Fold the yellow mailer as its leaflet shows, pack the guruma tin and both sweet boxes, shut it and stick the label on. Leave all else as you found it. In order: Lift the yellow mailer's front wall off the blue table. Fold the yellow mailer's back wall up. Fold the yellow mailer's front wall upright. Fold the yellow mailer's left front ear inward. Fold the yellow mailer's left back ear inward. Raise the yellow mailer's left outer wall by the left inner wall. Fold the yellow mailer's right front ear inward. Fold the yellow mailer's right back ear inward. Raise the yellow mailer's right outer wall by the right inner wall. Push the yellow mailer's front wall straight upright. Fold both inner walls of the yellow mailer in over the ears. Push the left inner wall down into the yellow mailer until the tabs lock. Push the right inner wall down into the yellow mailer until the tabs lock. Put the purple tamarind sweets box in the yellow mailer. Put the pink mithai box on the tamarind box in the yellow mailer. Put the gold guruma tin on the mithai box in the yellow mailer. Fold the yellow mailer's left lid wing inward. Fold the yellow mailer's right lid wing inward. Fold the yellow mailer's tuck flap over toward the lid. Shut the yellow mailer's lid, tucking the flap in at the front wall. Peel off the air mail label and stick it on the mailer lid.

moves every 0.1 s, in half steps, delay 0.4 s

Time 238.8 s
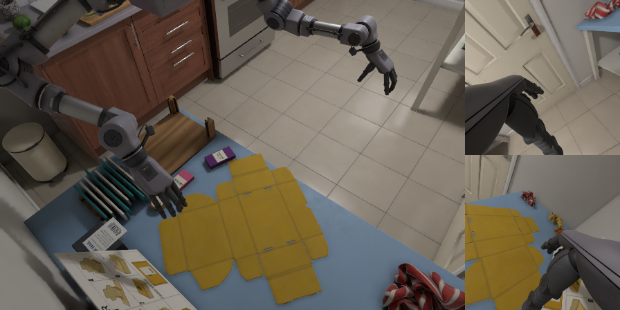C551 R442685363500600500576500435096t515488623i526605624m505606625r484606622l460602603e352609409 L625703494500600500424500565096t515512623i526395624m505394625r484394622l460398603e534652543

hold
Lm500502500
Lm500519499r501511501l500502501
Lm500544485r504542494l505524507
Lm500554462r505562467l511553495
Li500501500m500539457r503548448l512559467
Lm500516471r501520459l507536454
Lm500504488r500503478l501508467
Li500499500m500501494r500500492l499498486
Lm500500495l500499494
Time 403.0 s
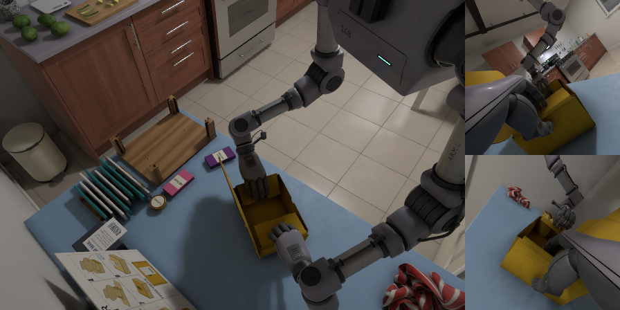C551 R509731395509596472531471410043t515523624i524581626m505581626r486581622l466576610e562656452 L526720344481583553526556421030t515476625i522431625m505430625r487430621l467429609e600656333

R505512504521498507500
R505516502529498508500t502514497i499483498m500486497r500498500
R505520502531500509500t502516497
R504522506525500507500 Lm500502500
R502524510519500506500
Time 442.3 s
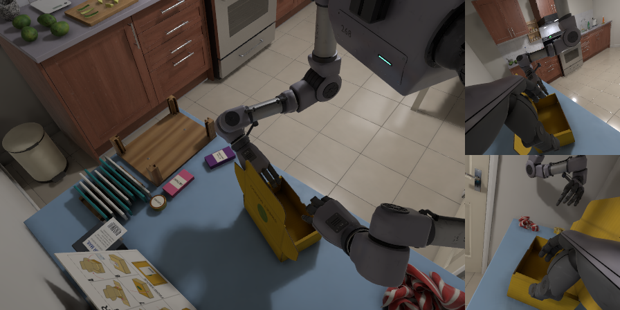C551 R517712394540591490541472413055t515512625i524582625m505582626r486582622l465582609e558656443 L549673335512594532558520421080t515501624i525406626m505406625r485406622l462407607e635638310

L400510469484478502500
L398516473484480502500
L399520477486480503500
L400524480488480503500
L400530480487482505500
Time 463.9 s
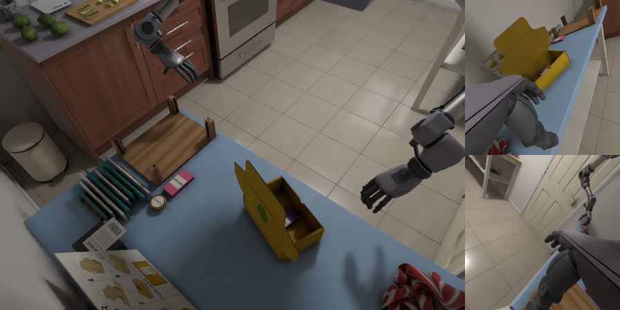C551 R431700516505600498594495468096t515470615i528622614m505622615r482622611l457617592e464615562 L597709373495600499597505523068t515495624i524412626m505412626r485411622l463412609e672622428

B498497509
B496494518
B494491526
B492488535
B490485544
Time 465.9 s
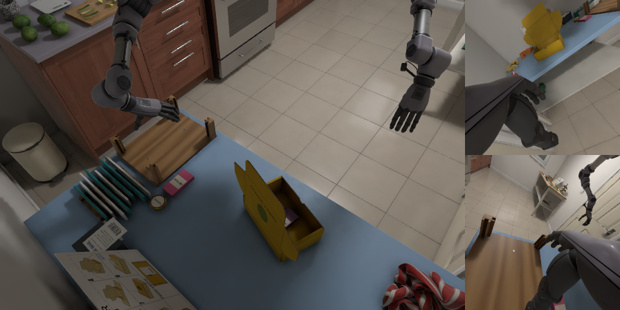C551 R418700448505600502592494540096t515470615i528622614m505622615r482622611l457617592e411615505 L637709454497600495556505583068t515495624i524412626m505412626r485411622l463412609e657622541

B487480561
B488482554
B489484548
B491486540
B493489532
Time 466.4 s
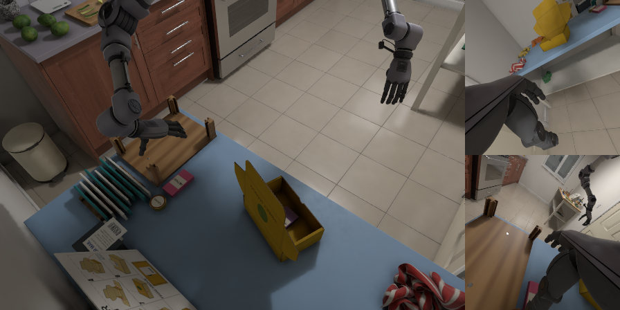C551 R426700424504600504577495563096t515470615i528622614m505622615r482622611l457617592e404615476 L635709489498600495531505595068t515495624i524412626m505412626r485411622l463412609e630622580

B495492524
B497495515
B498498507
hold
hold
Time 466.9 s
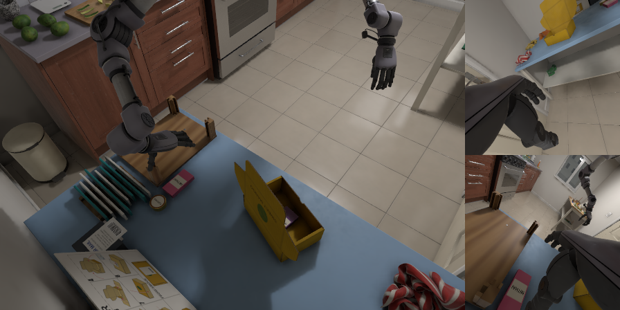C551 R434700411503600504566495575096t515470615i528622614m505622615r482622611l457617592e404615458 L630709509499600495516505599068t515495624i524412626m505412626r485411622l463412609e608622599

hold
hold
hold
R497528501
R496558502
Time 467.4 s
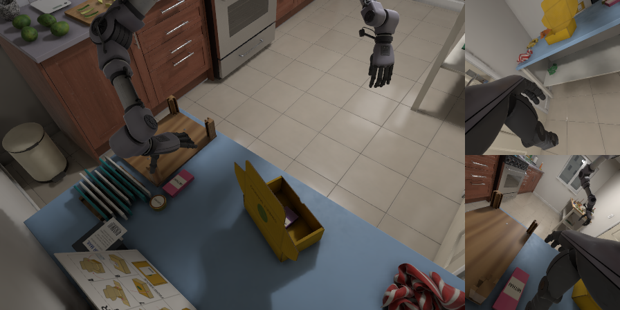C551 R435700409504600504565495576096t515470615i528622614m505622615r482622611l457617592e404614455 L629709511499600495514505599068t515495624i524412626m505412626r485411622l463412609e604622601

R499570506
R498564503
R499538502
hold
hold
R500500500
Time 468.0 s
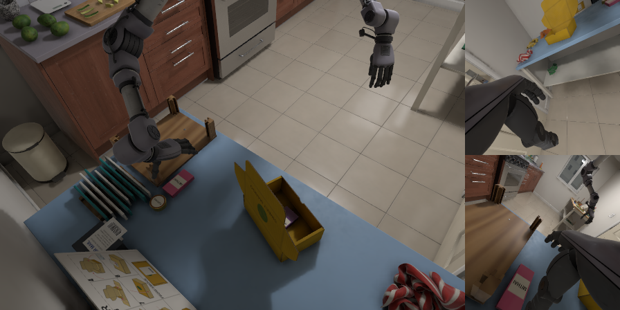C551 R434710410504600504565494576096t515470615i528622614m505622615r482622611l457617592e411625456 L629709511499600495514505599068t515495624i524412626m505412626r485411622l463412609e604622601

R500506500
R503534499
R505566499
R510580499
R508578498
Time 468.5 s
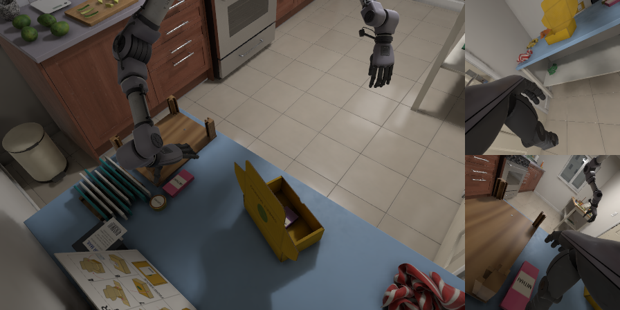C551 R434715410504600504565495576096t515470615i528622614m505622615r482622611l457617592e415629457 L629709511499600495514505599068t515495624i524412626m505412626r485411622l463412609e604622601

R505558499
R503540499
R498520499
R500510504t500504502
R502506508t500508504i500496503m500497502r500496503l501497503
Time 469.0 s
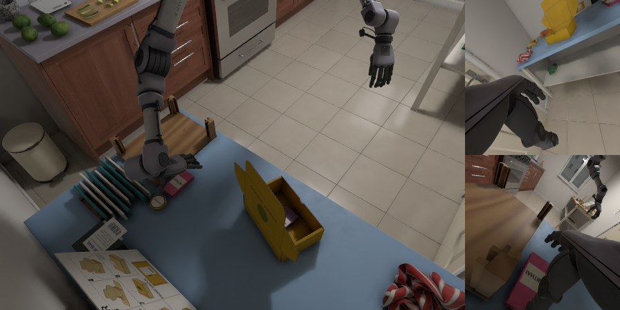C551 R435731410504600505565494576096t515470615i528622614m505622615r482622611l457617592e431638451 L629709511499600495514505599068t515495624i524412626m505412626r485411622l463412609e604622601

Rt500512506i499492505m500493505r501493505l501494505
Rt501516509i499490507m500491507r501490507l502491507
Ri499489507m500489507r501489507l502491507
Ri499489506m500489505r501489505l502491506
Ri499494503m500494503r501494503l501496503
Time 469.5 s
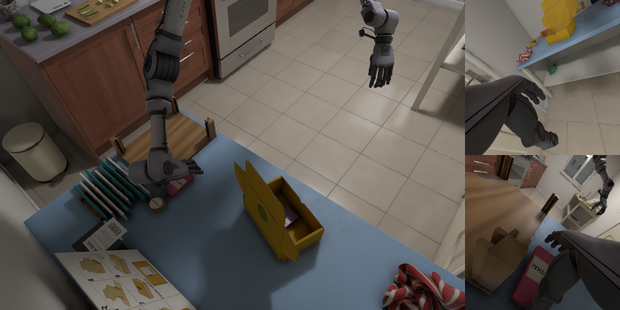C551 R435736409502600503565497576096t514466611i528621615m505622615r482621612l457616593e436640448 L629709511499600495514505599068t515495624i524412626m505412626r485411622l463412609e604622601

Rt500501500i500497501m500496501r500495501l501496503
Ri500501500m500501500l501497502
Rt500506503i500498501m500499500
Rt499510505i500495502m500498501
Ri500494502
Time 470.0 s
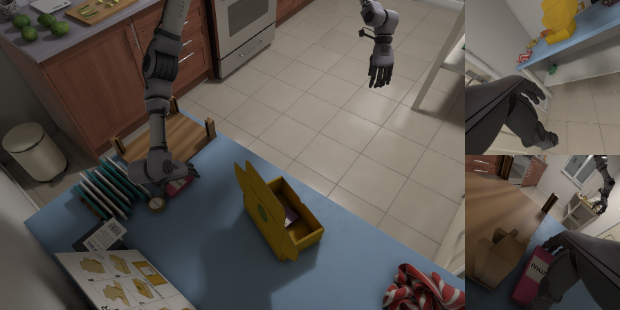C551 R435735408501600501565499576096t515470615i526606624m505607625r484606621l460603602e435639449 L629709511499600495514505599068t515495624i524412626m505412626r485411622l463412609e604622601

Rt499512505r500497500l500498501
Ri500497501m500499500
Rm500499500r500501500l500501500
hold
Rt499511505m500499500
